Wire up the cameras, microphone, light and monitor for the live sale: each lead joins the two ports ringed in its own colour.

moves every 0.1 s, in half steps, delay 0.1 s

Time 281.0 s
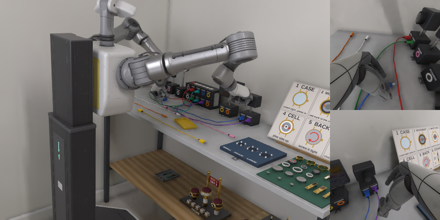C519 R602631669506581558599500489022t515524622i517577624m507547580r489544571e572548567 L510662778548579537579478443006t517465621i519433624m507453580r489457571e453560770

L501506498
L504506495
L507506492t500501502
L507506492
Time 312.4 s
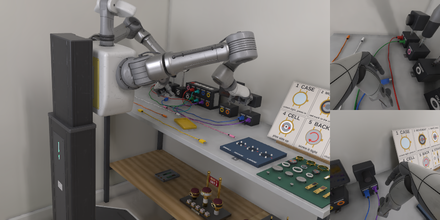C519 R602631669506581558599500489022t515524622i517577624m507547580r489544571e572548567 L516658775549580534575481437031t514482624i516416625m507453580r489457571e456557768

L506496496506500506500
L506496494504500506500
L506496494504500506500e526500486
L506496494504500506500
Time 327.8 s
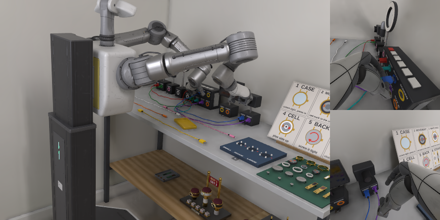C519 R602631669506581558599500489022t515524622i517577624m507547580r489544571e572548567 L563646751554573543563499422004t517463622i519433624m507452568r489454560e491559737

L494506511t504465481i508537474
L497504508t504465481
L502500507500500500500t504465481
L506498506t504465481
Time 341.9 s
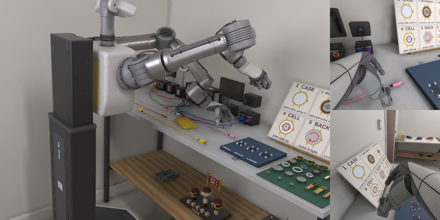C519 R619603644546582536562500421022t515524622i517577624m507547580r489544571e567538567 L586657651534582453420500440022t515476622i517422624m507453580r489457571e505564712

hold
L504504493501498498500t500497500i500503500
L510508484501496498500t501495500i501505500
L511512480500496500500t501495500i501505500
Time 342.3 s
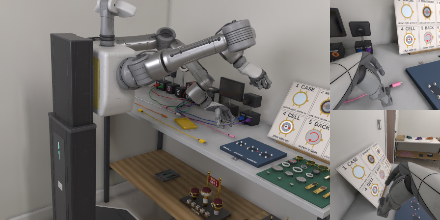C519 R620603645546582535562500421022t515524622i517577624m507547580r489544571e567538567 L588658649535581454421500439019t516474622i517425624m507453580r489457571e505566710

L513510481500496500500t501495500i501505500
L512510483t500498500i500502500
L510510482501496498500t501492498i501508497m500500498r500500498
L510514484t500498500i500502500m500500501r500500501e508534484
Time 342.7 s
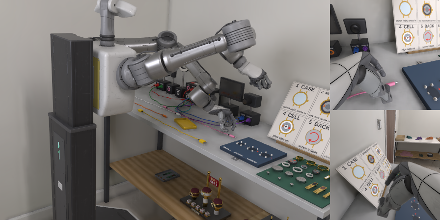C519 R620603644546582535562500421022t515524622i517577624m507547580r489544571e567538567 L591661645537582455422500437008t517467621i518432622m507453579r489457570e507569705

L507520485t501493498i501506498m500500499r500500499e505540491
L504526493498498499500t500502501i500498502m500500501r500500501e504550501
L501526496e499552510
L498516499i499497501e501538509
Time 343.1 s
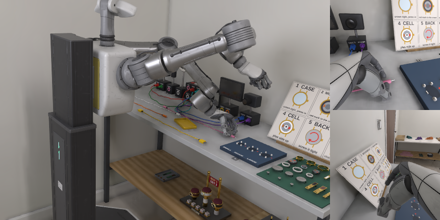C519 R620603644546582536562500421022t515524622i517577624m507547580r489544571e568538567 L593666643537581455423500436008t517467622i519432624m507453580r489457571e508578705

R496498501 Le501518503
hold
hold
Lt500500501i500500501
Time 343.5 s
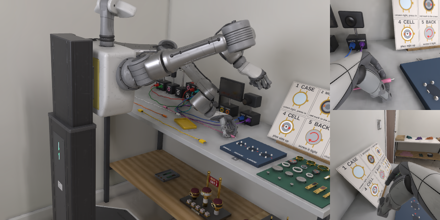C519 R619603644546582536562500421022t515524622i517577624m507547580r489544571e567539566 L593666643537581455423500436008t517466622i518431623m507453580r489457571e508580706

Lt500497501i500504501
hold
Lt501496500i501505500
Lt501495500i501505500
Li501505500
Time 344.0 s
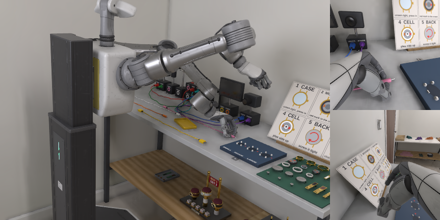C519 R619603644546582536562500421022t515524622i517577624m507547580r489544571e567539567 L593666643537581455423500436001t518462622i519437624m507453580r489457571e508580706

Lt501496500i500505500
Lt500499500i500502499
Lt500495498i500505497m500500498r500500497
Lt501491496i502509495m500500496
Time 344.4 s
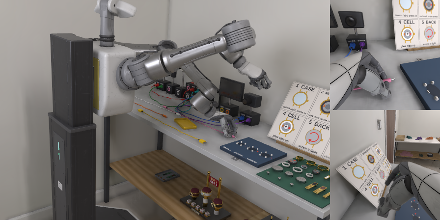C519 R619603644546582536562500421022t515524622i517577624m507547580r489544571e567539567 L593666643537581455423500436000t518461622i519439623m507453579r489457571e508580706

Lt501491496r500500497
L497494501t501491497m500500497r500500497e501506504
L497486501t501491498i501509496m500500497r500500497e497508509
L497480501t500492498i500507497m500500497r500500497e499506515
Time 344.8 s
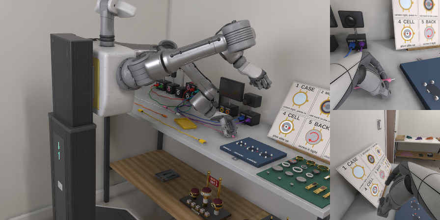C519 R620603644546582536562500421022t515524622i517577624m507547580r489544571e568538567 L593666643537581455423500436000t518460621i520439623m507453575r489457567e507580707

L496476499t500496499i500504498m500500497r500499497e499502510
L496470501t500497499i500503498m500500497r500499497e499492508
L497468501t500497499m500500497e500490506
L497478501t500497499m500499498r500499498
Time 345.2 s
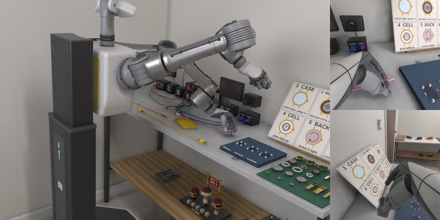C519 R619603644546582536562500421022t515524622i517577624m507547580r489544571e567538567 L593661643537581455423500436000t518460622i519439623m507453571r489456563e507578709

Lt500496499i501504498
hold
hold
L485484520500496500500t500492497i501508496r500500501
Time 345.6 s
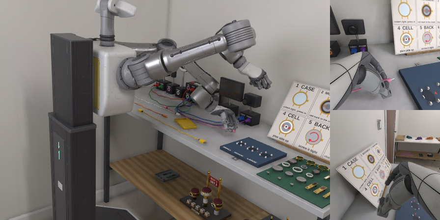C519 R620603644546582536562500421022t515524622i517577624m507547580r489544571e567538567 L593659643537581455423500436000t518460622i519439623m507452570r489455562e507578709

L471470541502490501500t501486494i502514493
L462458563502486501500t501482492i503518490r500499500
L455452569502484501500t502479490i504520488m500499499r500499499
L455448576502484501500t503475488i505522486
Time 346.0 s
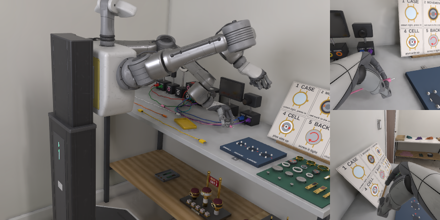C519 R619603645546582536562500421022t515524622i517577624m507547580r489544571e567538567 L587653653541582459428500431000t518460622i520440623m507452570r489454562e503570719

L453448575501484503500t503472485i504525482m500500498r500499499
L453448577501482503500t504469483i506528480m500500499
L453450577501482503500t504466480i507530477
L453452577501482503500t504466479r500500499
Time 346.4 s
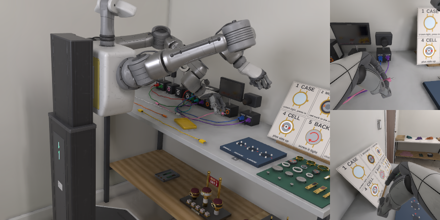C519 R619603644546582536562500421022t515524622i517577624m507547580r489544571e567538566 L578643669545582464437501422000t518459622i519440623m507451568r489453561e496560731

L452454579501482503500t504467479i507530476
L451462583501478503500t504467480e457460545
L447472588501476503500t504467480e456466542
L446484591503474503500t504467479
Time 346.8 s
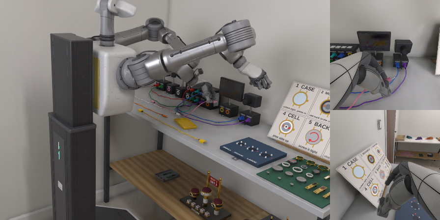C519 R619603645546582536562500421022t515524622i517577624m507547580r489544571e567538566 L569634686548583471449500414000t518459622i519440623m507451568r489453560e486552741

L443492593503472503500t504467479
L443496595501470504500t504467479
L443500595501470504500t504467479
L443500595501470504500t504467479
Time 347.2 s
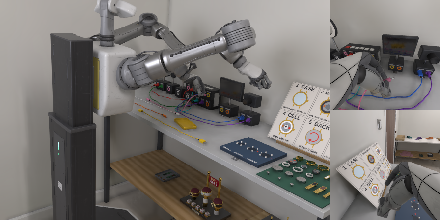C519 R619603645546582536562500421022t515524622i517577624m507547580r489544571e567538566 L556633708551584483469500405000t518458622i519440623m507451568r489453560e477549750

L443498595501470503500t504467479
L443498595501472503500t504467479e452492535
L443500595501472504500t504467479
L444498595501470504500t504467479
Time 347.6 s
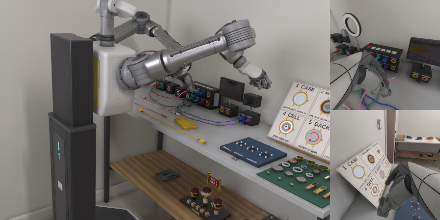C519 R619603645546582536562500421022t515524622i517577624m507547580r489544571e567538566 L547633726552585493487500401000t518458622i519440623m507451568r489453560e466547759

L444498595501470503500t504467479
L443498593501470503500t504467479
L443500593501470504500t504469481i507529478m500500499
L446500591501472504500t504469481
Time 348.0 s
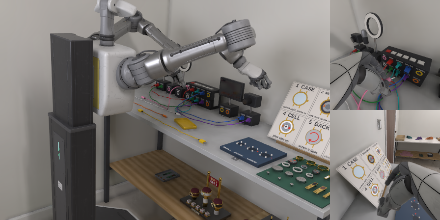C519 R619603645546582536562500421022t515524622i517577624m507547580r489544571e567538566 L535633746551586504508499400000t518458622i519440623m507451568r489453560e454548766

L446498591501472504500t504469481e451498519
L445498593501470503500t503473485i506525483m500499499r500499499
L445498593501470503500t502478488i505521487m500499498r499499498
L446500591499472502500t501483491i503516491
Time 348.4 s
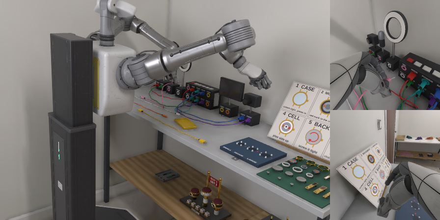C519 R619603645546582536562500421022t515524622i517577624m507547580r489544571e567538566 L524633766547587514529500404000t518459622i519440623m507451567r489453559e442548770

L446506589499472504500t501485492i503514492m500501500r500501500
L451518583499474504500t501485492m500501501
L455528576499476502500t501484492r500500501
L460540567500480500500t501484492m500500501e486520510
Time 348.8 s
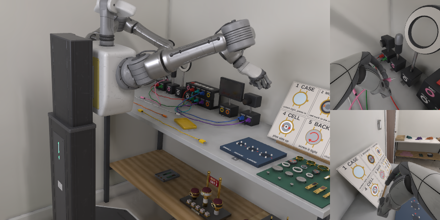C519 R619603645546582536562500421022t515524622i517577624m507547580r489544571e567538566 L513637787541589522549500413000t518459622i523440623m507451566r489453559e433551774

L466548558502484501500t501484492r500500501e499526508
L467552552501484503500t502482491i500516491m500500501
L471554549499486502500t502479489i501519488
L478554547500488500500t502484492i501514492
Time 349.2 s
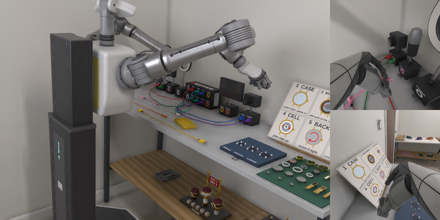C519 R619603645546582536562500421022t515524622i517577624m507547580r489544571e567538566 L507647798537589526558500418000t518459622i520440623m507451567r489453560e432557776

L486550546500488500500t502482492i503515492
L507540542500492500500t502479489i502519489
L523530537t503475487i500522486
L531522532t503472484i503525483
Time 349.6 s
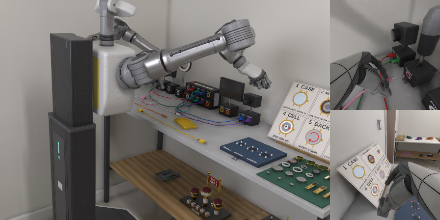C519 R619603645546582535562500421022t515524622i517577624m507547580r489544571e567538566 L506657808535589528563500422000t518459622i521440623m507451567r489453560e436564777

L530516525t504469481i505527480
L516508514t505466479i507530477
L505500504t505466479
Lt504470483i506526482
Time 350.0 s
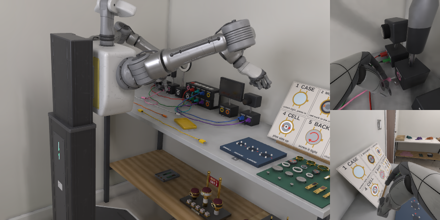C519 R619603645546582535562500421022t515524622i517577624m507547580r489544571e567538566 L511660813535589528563500422000t518459622i519440623m507451567r489453560e439567776

Lt503475486i505522486m500499498r500499498
Lt502480489i503517490
Lt502484492i503513493
Lt502484492m500500501r500500501
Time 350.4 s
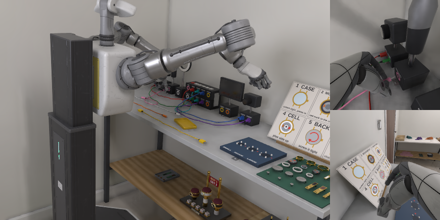C519 R619603645546582535562500421022t515524622i517577624m507547580r489544571e567538566 L511660812535589528563500422000t518459622i521440623m507450566r489453559e439567776

Lt502484492
Lt502484492i499514492m500501501
L500496500497500503500
L502496501496500507500
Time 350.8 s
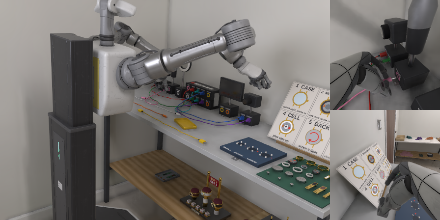C519 R619603645546582535562500421022t515524622i517577624m507547580r489544571e567538566 L511660812535589528563500422000t518459622i524440623m507451567r489453560e439567776

L502496501493500508500
L501496503492500510500
L501494503492500510500
L502494501493500508500
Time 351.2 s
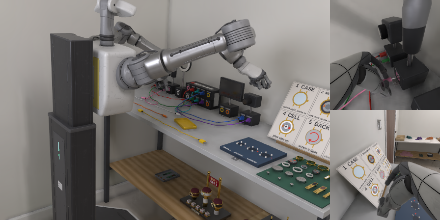C519 R619603645546582535562500421022t515524622i517577624m507547580r489544571e567538566 L512660813528593523563500422000t518459622i524440623m507451567r489453560e441567776

L502494501493502508500
L501496503495502509500
L503496503
L504498506
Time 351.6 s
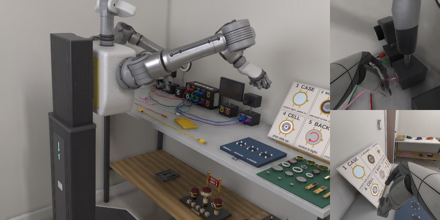C519 R619603645546582535562500421022t515524622i517577624m507547580r489544571e567538566 L512659813523595519562501422000t518459622i524440623m507451567r489453560e443567775

L502500505
L501502504t505482491i499516491m500500501r500501501
L498504506t505478488i499519488
L498504506t506475486i502522486
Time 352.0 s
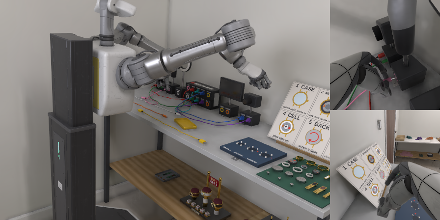C519 R619603645546581536562500421022t515524622i517577624m507547580r489544571e567538566 L512660814523595519562501422000t518459622i520440623m507451567r489453560e443568775

L502502505t506472483i504524484
L505496504t506476486i504521487m500500499r500499499
L505494504t505478488i503518490
L508494503t506475486i504521487r500500499
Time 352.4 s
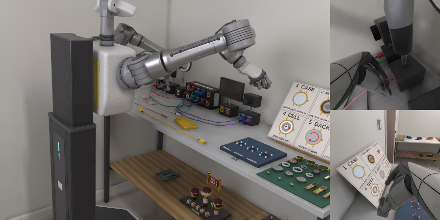C519 R619603645546582535562500421022t515524622i517577624m507547580r489544571e567538566 L513660815523595519562501422000t518459622i519440623m507451567r489453560e444568775

Lt506472483i505524484
L502496501t507469481i506527481m500500501
Lt507466478i507529478r500500501
Lt507466478
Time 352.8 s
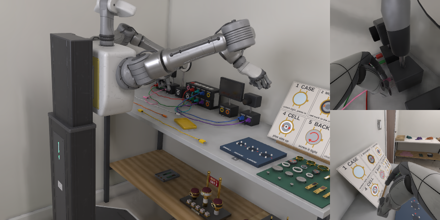C519 R619603645546582535562500421022t515524622i517577624m507547580r489544571e567538566 L514660815523595519562501422000t518459622i519440623m507451567r489453559e445569775

hold
hold
hold
L502496505
L508496509
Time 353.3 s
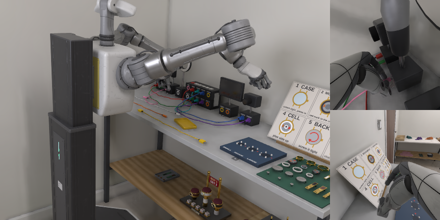C519 R619603645546582535562500421022t515524622i517577624m507547580r489544571e567538566 L514660816523595519562501422000t518458622i519440623m507451568r489453560e445569775

L511496510
L513498511
hold
L506496506t505467479i508531475
